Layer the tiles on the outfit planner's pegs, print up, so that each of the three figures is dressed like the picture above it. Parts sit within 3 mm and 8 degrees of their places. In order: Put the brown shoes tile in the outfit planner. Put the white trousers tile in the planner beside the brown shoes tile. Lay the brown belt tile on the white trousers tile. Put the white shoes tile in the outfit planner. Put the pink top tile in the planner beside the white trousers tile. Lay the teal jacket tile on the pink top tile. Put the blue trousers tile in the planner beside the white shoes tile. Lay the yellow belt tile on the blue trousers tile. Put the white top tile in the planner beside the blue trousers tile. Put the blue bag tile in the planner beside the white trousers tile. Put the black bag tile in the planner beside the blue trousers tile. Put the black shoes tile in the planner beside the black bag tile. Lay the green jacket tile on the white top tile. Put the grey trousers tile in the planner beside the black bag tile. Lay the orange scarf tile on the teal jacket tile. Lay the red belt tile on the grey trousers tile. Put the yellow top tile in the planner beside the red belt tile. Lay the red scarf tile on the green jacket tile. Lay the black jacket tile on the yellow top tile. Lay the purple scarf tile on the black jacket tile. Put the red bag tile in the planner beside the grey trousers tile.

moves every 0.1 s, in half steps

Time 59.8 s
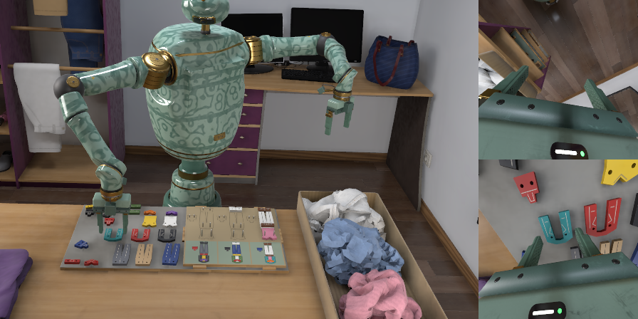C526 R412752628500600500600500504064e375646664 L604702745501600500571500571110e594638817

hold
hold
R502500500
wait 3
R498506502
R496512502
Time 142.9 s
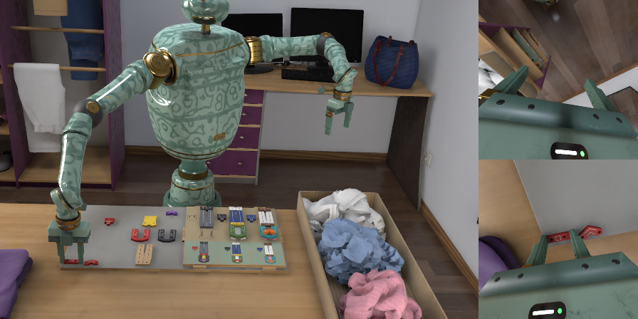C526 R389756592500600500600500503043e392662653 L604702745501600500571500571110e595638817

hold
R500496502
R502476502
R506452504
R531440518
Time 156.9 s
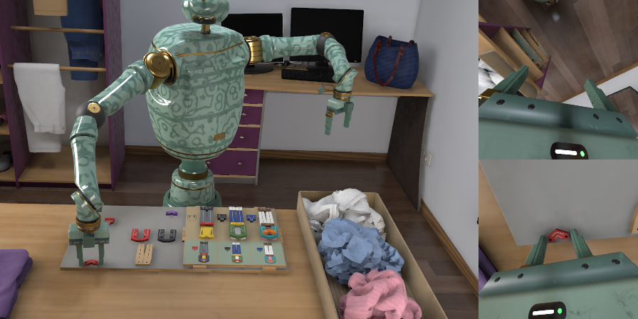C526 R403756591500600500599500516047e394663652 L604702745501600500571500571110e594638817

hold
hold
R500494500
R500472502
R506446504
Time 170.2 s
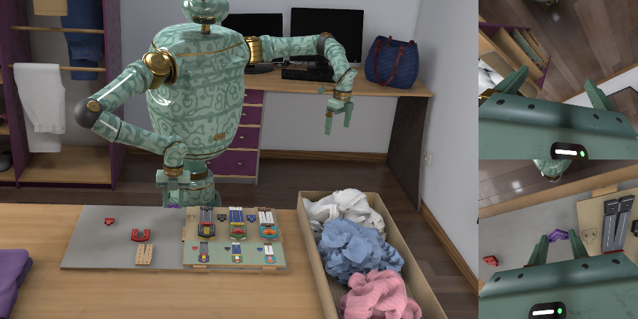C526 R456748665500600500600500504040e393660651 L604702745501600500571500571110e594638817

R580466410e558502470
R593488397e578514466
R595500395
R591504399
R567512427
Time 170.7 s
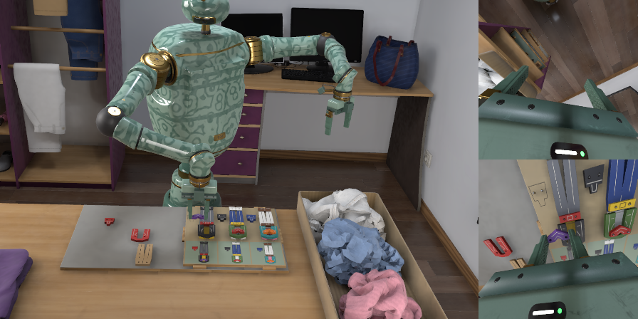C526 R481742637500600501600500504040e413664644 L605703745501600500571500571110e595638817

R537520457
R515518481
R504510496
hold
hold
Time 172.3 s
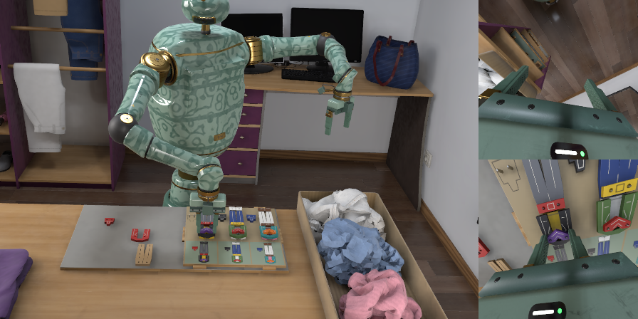C526 R486749632500600500600500504040e420668644 L605703745501600500571500571110e594638817

R500500502500500500510
R500500502500500500505
R500500500
hold
R500494500
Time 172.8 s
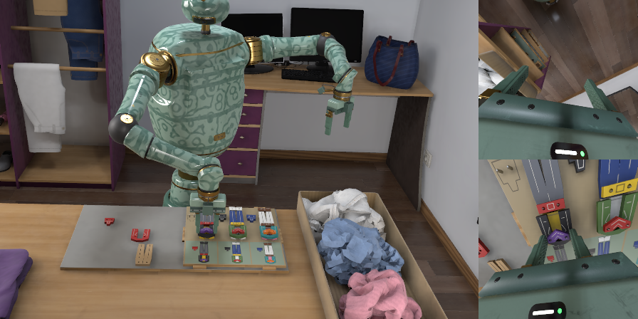C526 R487750632500600500600500504045e420668644 L605703745501600500571500571110e594638817

R500474500
R492456503500496500500
R461460509500478500500
R423474515500458500500
R391488522500442500500
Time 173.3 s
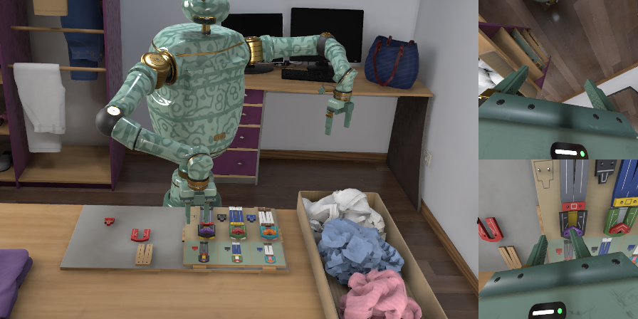C526 R478742634500600500598500520045e410663645 L605703745501600500571500571110e595638817

R374496527502432502500
R366500530502428502500
R366500530502426500500
R364498530502426500500
R364498530500426502500
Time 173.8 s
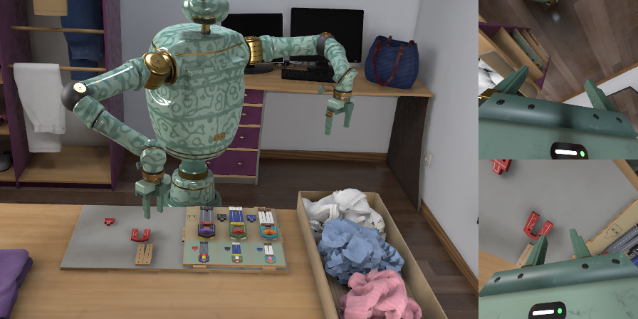C526 R439741641501600500559500581045e382650657 L604702745501600500571500571110e594638817

R366500529500426502500
R368502529502426502500e443434566
R374512527502430502500e456448559
R389526524502438500500e473466542
R429542515500458500500
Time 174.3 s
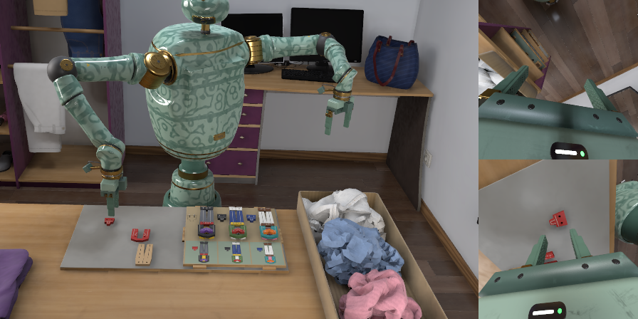C526 R407745648500600500502500600045e368635673 L604702745501600500571500571110e594638817

R466548506500480500500
R490534503
R498514500
R500502500
hold
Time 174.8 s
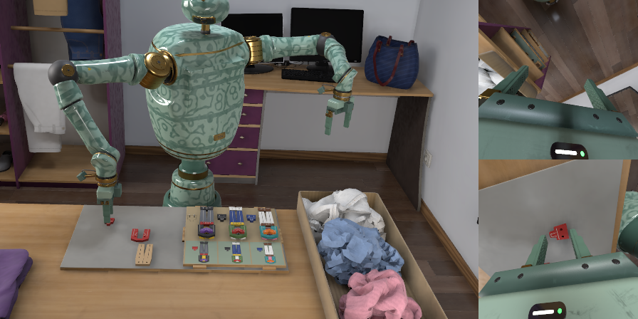C526 R404752648500600500497500600045e370637671 L604702745501600500571500571110e594638817

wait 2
R500500502
R500506502
R500516502500498500500
R500520502
R498518500
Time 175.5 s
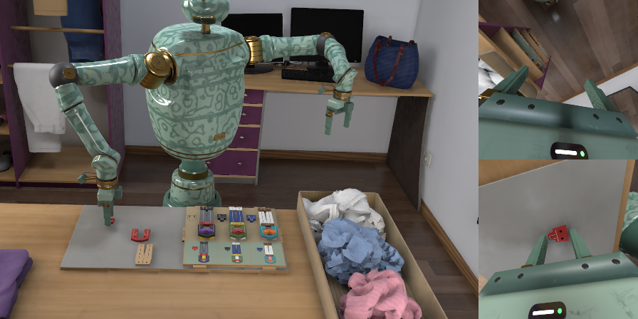C526 R405754649500600500496500600045e371639669 L604703745501600500571500571110e594638817

R500512500
hold
R500500500500500500488
hold
hold
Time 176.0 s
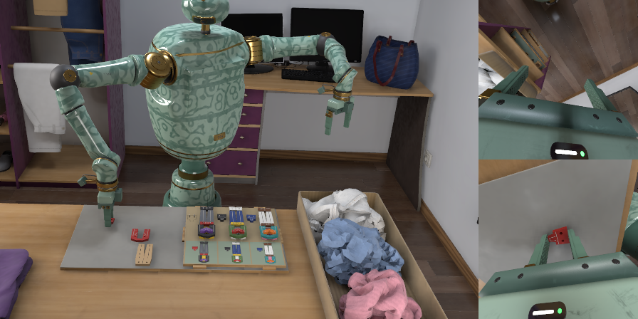C526 R405756649500600500496500600037e371640668 L604702745501600500571500571110e594638817

hold
R500486500
R502460500
R522444502
R557440508
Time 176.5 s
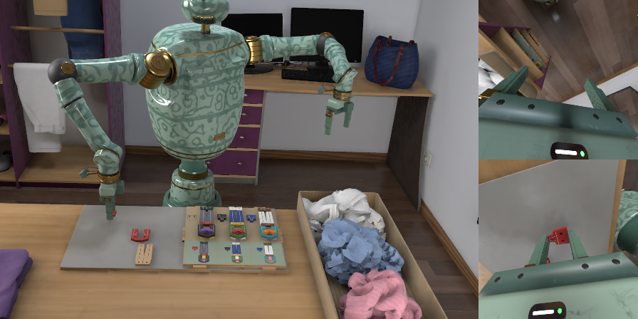C526 R408747649500600500496500600037e369636671 L604702745501600500571500571110e595638817

R591454512
R615480514
R628496517500500500500
R632500517
R633500517
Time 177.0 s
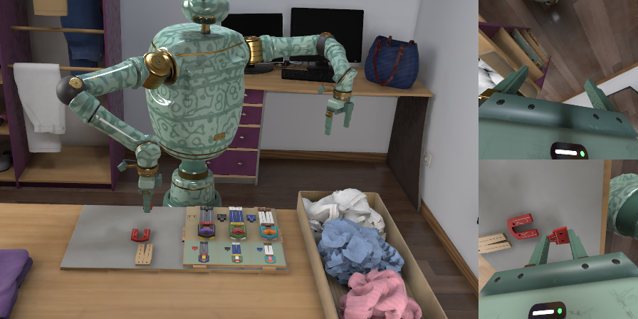C526 R440743654500600500496500600037e378646661 L604702745501600500571500571110e595638817

R632500517
R630502517e596566443
R628506517e607558448
R601516513
R559532510
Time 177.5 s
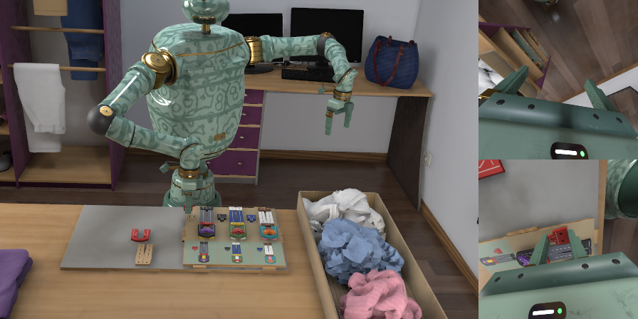C526 R471746658499600500496499600037e403664647 L605703745501600500571500571110e594638817

R525532506500502498500
R506518502
R498506500
hold
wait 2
R500500500
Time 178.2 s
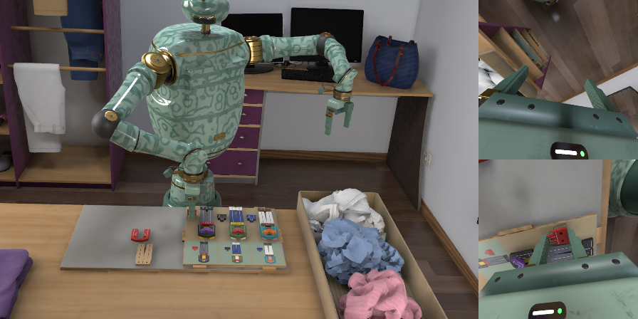C526 R473750658500600500496500600037e407667647 L605703745501600500571500571110e594638817

R500504500498498500500
R500508502
R500510502
R500514500
R500516500
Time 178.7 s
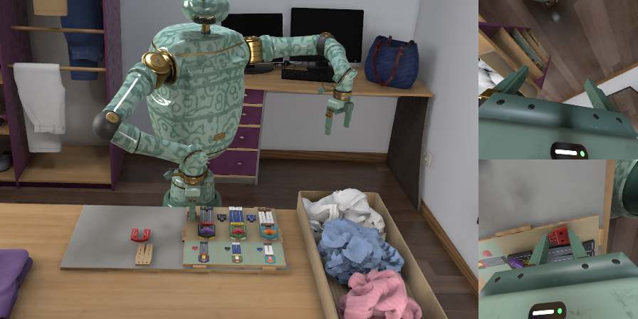C526 R473752658500600500496500600037e408668647 L605703745501600500571500571110e594638817

R498510502
hold
R498500500
hold
R500500500500500500510
R500500500500500500505
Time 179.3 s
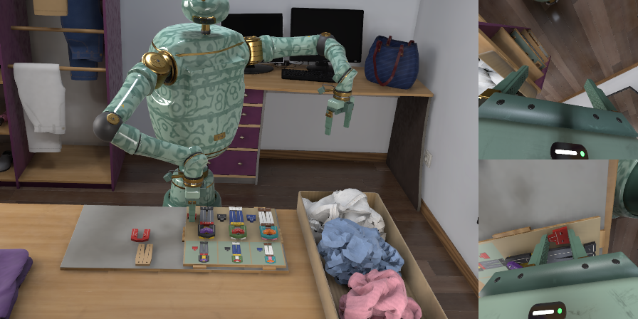C526 R473753658500600500495500600039e408669647 L605703745501600500571500571110e594638817

hold
hold
R500494500
R500468500
R498438496500500500535
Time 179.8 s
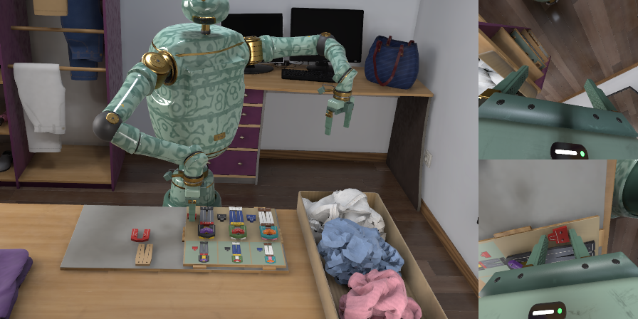C526 R473752658500600500496500600042e407668647 L605703745501600500571500571110e594638817

R488414477
R476404450
R462422418
R453450397
R455472405
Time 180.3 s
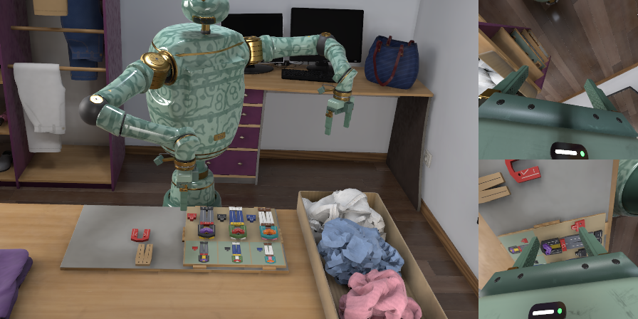C526 R466731642500600500495500600077e396656649 L604702745501600500571500571110e594638817

R465484428
R481494461
R493498486
hold
hold
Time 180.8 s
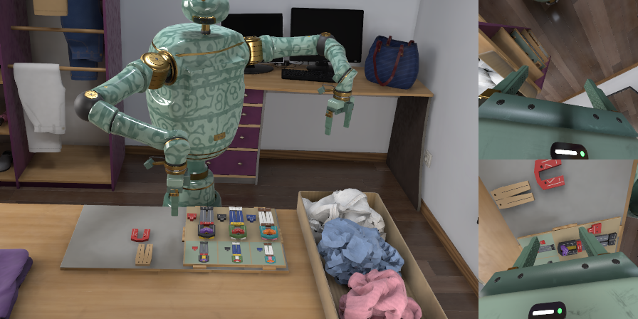C526 R461729632500600500495500600077e394654650 L605703745501600500571500571110e594638817

hold
hold
hold
hold
hold
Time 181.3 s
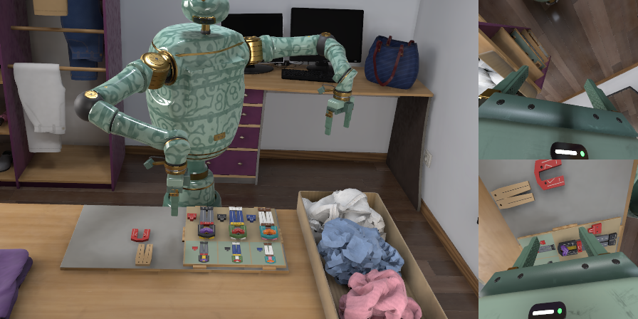C526 R461729632500600500495500600077e394654650 L605702745501600500571500571110e594638817

hold
hold
hold
hold
hold
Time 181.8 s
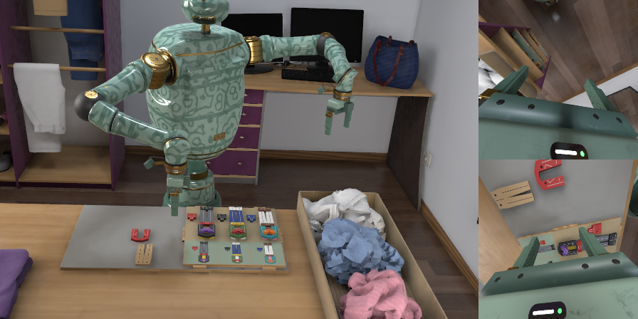C526 R461729632500600500495500600077e394654650 L604702745501600500571500571110e594638817

done
